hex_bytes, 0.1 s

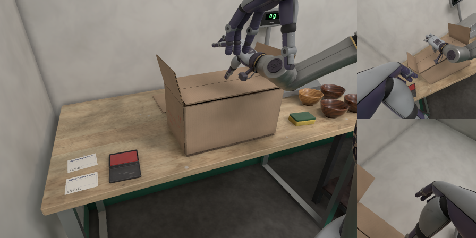R 155 264 876, -41 56 72, -27 -83 49, 106, tips 16 -12 136, 28 115 137, 5 116 138, -18 116 134. L 163 133 469, 0 100 0, 47 0 -88, 106, tips 17 12 136, 28 -115 137, 5 -116 138, -18 -116 134. Camera 1462, -2 51 86, 100 4 0

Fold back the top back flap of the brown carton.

7F77A586C7F57F680C000800800800800800800800800800800800800800800800800800800000800800800800800800800800800800800800
